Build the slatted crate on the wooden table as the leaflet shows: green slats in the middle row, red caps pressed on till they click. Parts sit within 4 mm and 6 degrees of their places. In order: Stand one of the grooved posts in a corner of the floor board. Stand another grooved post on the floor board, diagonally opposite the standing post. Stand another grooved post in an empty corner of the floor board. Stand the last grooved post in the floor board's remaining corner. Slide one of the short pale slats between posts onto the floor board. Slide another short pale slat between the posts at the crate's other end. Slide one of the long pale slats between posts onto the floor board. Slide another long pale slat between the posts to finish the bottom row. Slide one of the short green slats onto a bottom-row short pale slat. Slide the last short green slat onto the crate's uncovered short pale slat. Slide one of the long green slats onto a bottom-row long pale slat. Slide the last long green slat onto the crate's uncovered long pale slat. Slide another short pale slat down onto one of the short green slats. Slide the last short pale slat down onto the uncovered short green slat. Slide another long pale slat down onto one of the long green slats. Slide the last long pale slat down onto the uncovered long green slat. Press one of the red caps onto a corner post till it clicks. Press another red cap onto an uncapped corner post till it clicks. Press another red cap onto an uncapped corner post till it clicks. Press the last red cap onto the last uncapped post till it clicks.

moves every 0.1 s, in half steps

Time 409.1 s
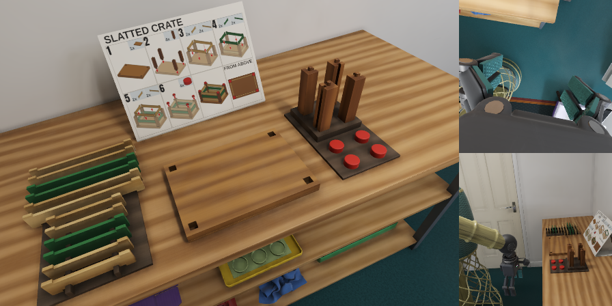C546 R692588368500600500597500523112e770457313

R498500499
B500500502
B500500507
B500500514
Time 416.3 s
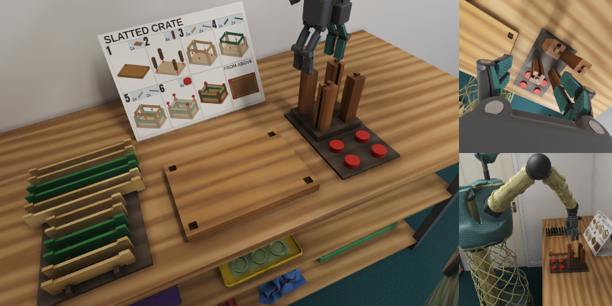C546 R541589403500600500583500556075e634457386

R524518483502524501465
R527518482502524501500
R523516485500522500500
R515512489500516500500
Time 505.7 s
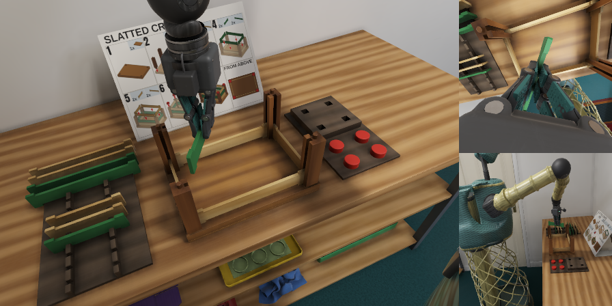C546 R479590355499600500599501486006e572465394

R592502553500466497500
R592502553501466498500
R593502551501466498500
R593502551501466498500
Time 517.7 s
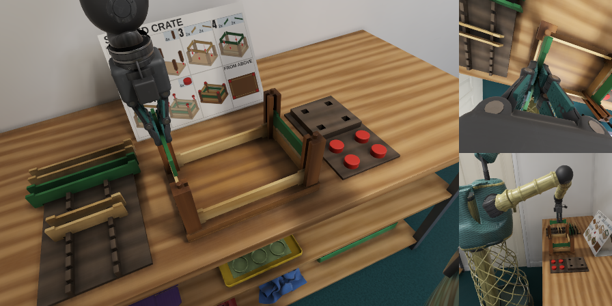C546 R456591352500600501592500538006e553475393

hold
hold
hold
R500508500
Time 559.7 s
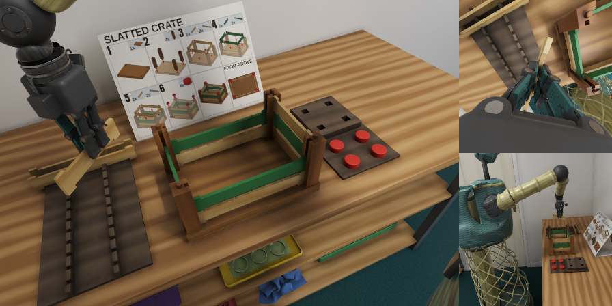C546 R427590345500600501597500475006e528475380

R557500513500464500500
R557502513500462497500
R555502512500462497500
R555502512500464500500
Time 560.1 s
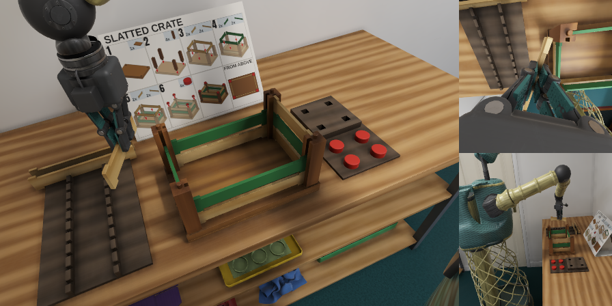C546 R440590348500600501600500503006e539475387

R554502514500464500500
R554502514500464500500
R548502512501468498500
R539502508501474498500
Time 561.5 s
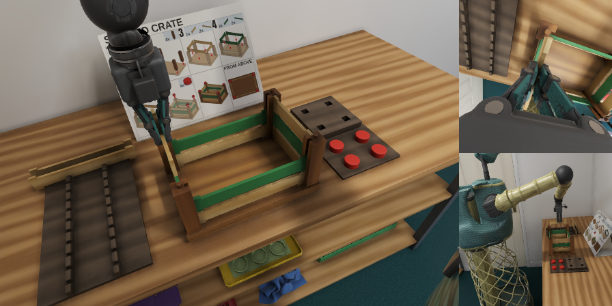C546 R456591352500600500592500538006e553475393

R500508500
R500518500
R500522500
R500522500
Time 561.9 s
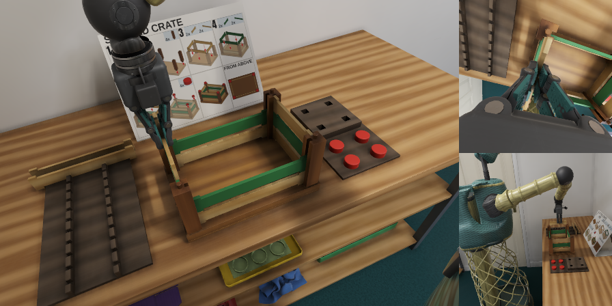C546 R456594352500600500592500538006e552477394

R498518499
R498514499
R500508500
hold
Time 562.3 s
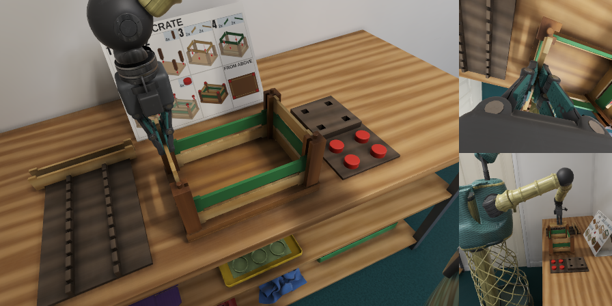C546 R456597352500600500592500539006e551479394

hold
R501508498
R500520500
R500532500
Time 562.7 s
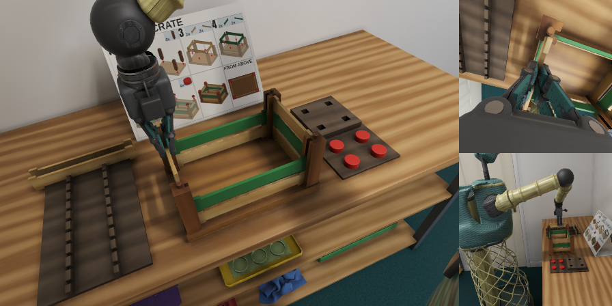C546 R456600352500600501592500539006e550480394

R500538500
R500532500
R498520499
hold
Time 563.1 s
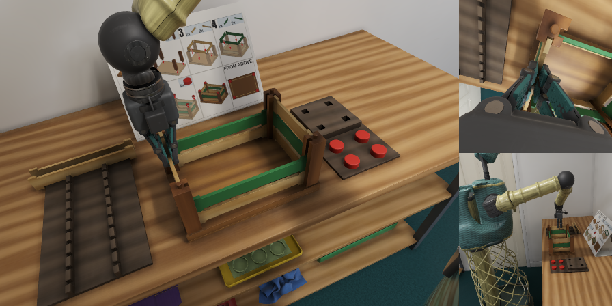C546 R456607352500600500592500538006e548484394

R501502498500500500510
hold
hold
hold
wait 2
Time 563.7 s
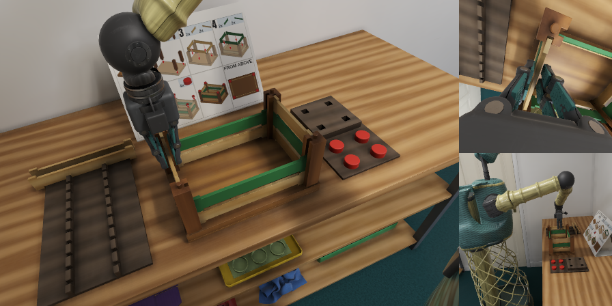C546 R456607352500600500592500538016e548484394

R500486500
R500468500
R498440499
R494422501500502500500
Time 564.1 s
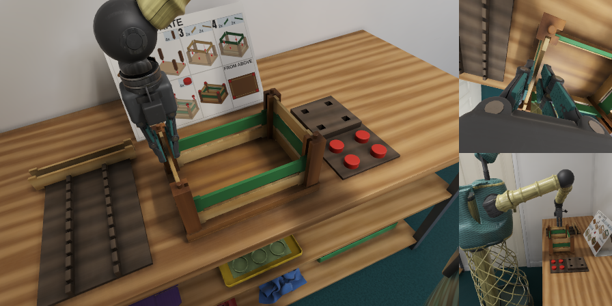C546 R456599352500600500592500539016e551480394

R473434510500514500500
R451460521500526500500
R438484525500532500500
R437496527500536500500
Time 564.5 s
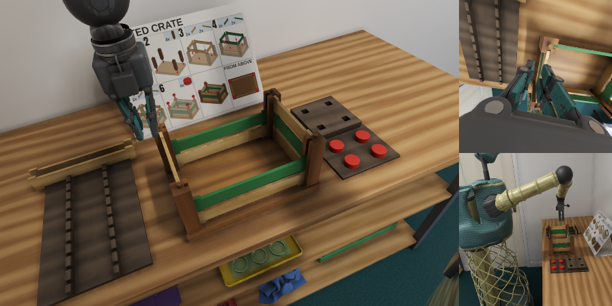C546 R447589356500600500597500522016e548476392

R440498526500538500500
R440500526500538500500
R438502525502538501500
R437502527502538501500
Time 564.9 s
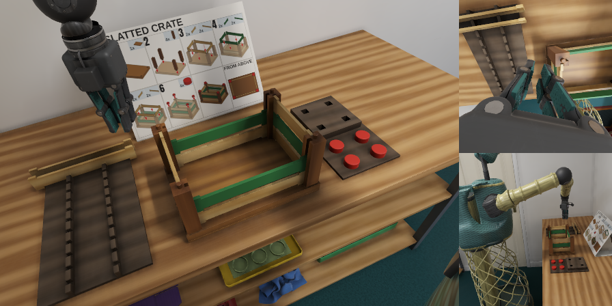C546 R433589362500600500600500493016e538478388

R440500526502538501500e455508478
R440502526502538501500e454506475
R441510524502538501500
R444520524502538501500
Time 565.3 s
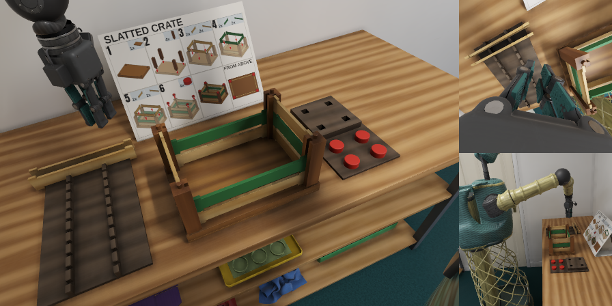C546 R420590368501600501593500464016e527481383

R451534521500536503500
R457546519500536503500
R464552516502538501500
R469558512500538500500
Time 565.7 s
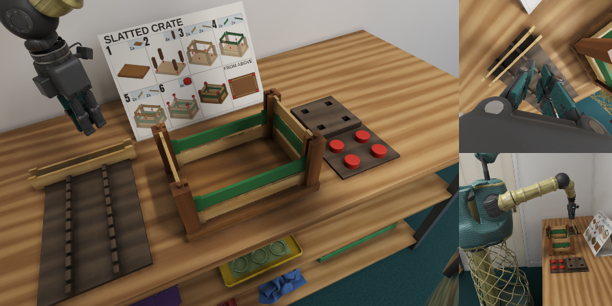C546 R410600372500600501579500439016e518490379

R469558512502538501500
R471560514502538501500
R472560512502538501500
R473558510502536501500
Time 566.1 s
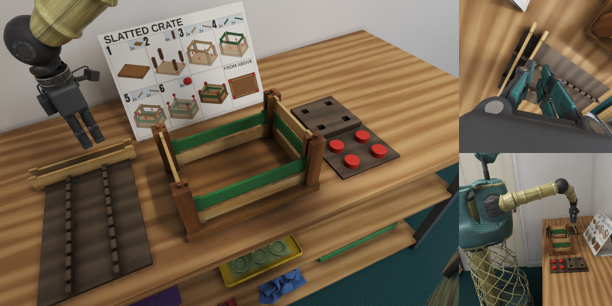C546 R403613375501600501558500419016e510500375

R476550510502532501500
R481542509502526501500
R487528505500518503500
R493516503502510501500
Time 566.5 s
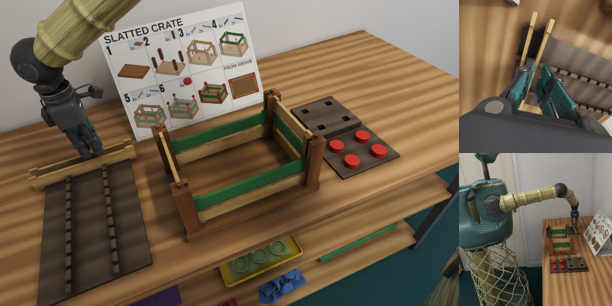C546 R399622377500600501541500409016e505509371

R496506502502504501500
hold
R500500500500500500500
hold
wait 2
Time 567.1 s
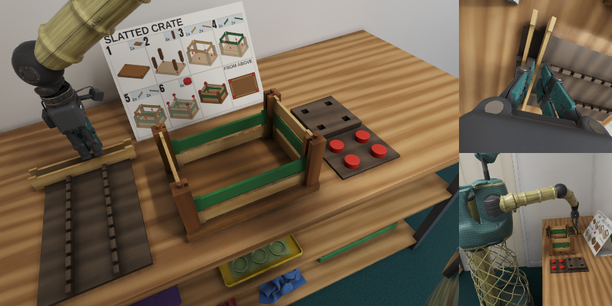C546 R398623377500600501539501408016e505510371

R501508498
R501520498e492508494
R501534498
R500542500
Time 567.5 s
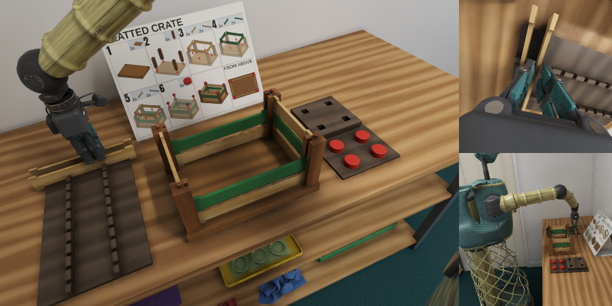C546 R398628377500600501539501408016e504512370

R500536500
R500522500
hold
R501502498
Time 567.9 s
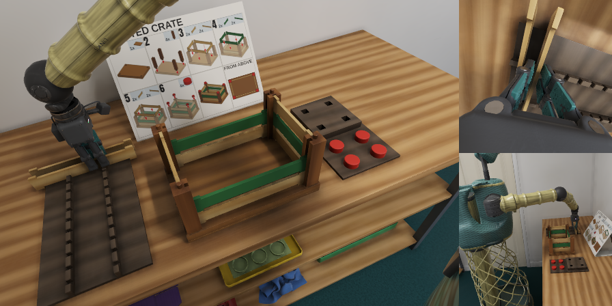C546 R398633377500600501539501408016e503516369

hold
R500500500500500500484
hold
hold
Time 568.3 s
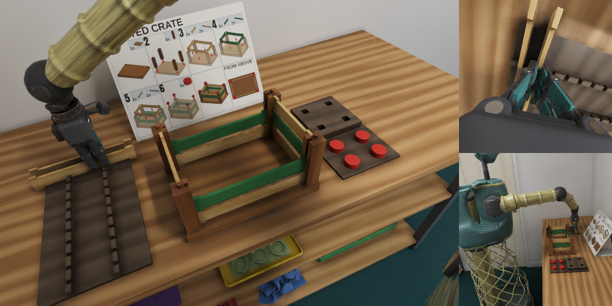C546 R398633377500600501539501408006e503516369

hold
hold
hold
R500486500
R500470500
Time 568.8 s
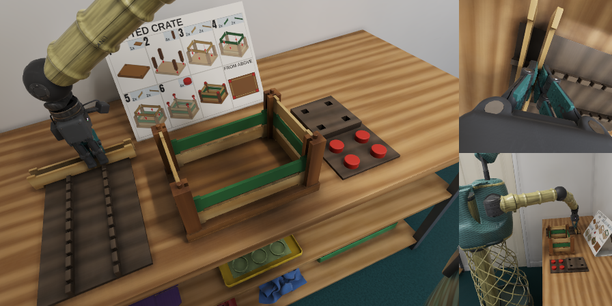C546 R398631377500600501539501408006e503515370

R500444500
R502420501
R502402501
R504396498e518428505
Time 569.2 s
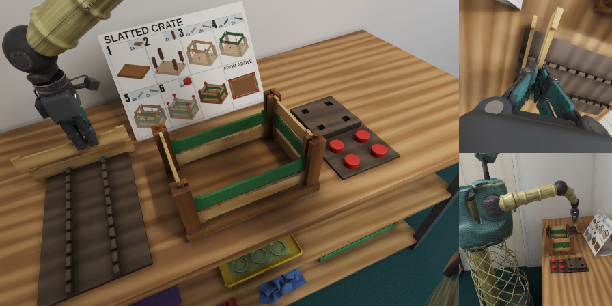C546 R398613377500600501539501408006e506504372

R510394500e523426506
R520396502e532426510
R544410504
R566430507
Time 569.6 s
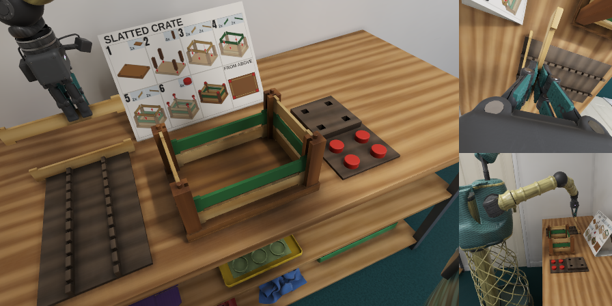C546 R405592378500600502539502408006e514487374

R587462508
R601490510
R605502511
R608504510e582460533
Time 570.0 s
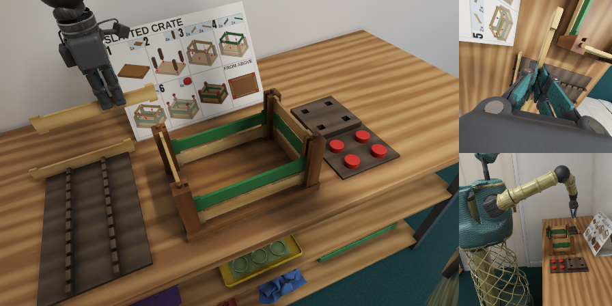C546 R427589380500600501539502408006e531476383

R608502510
R608502510
R608504510
R607504512
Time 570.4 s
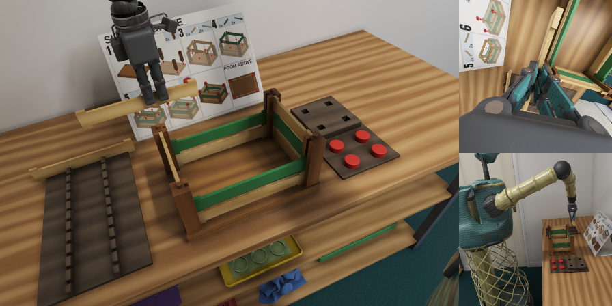C546 R451590383500600501539501408006e550468389

R608504510
R608502510
R606502509e587478512
R604504509
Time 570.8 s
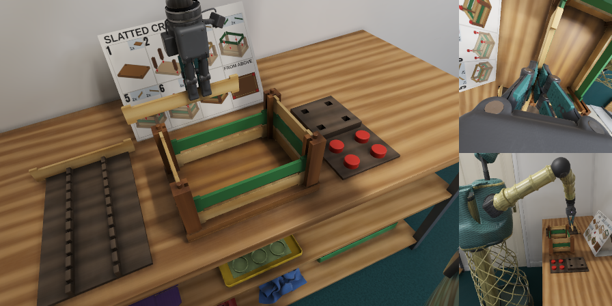C546 R475590385500600501539501408006e570463393

R589502509
R571502506
R548502505
R528502502
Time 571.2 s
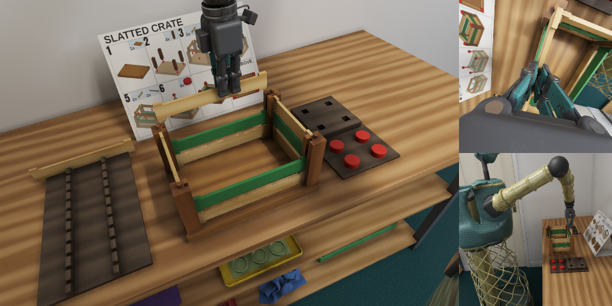C546 R488591386500600501539501408006e584461395

R512500501
hold
hold
R500500500
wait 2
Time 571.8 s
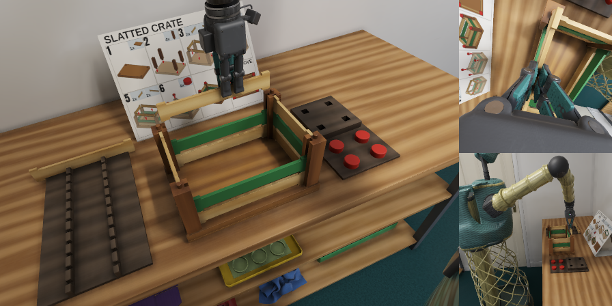C546 R490591387500600501539501408006e586461395

R500508500
R500516500
R498520499
R498520499
